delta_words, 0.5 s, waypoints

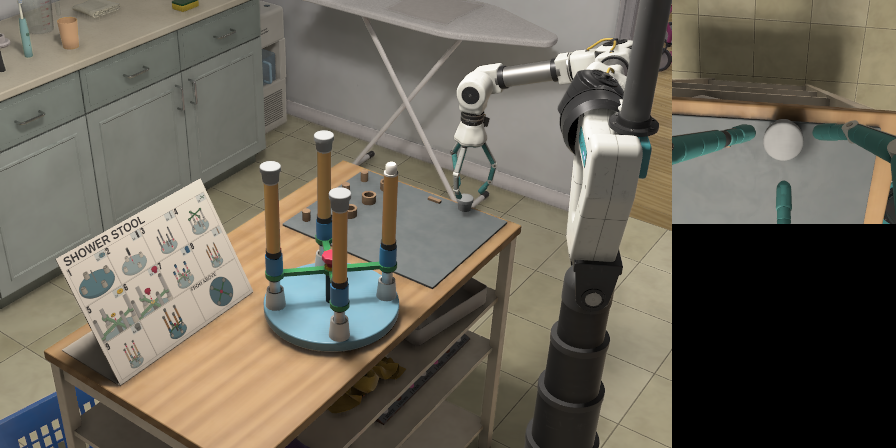R 354 1314 2240, 0 100 0, 45 0 -89, 64, tips 0 -38 199, 33 19 199, -33 19 199. Base. Camera 1383, 0 54 84, 100 0 0

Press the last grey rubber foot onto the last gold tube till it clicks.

R down 37 close 1t500499500i500500500m500500500 B500500500
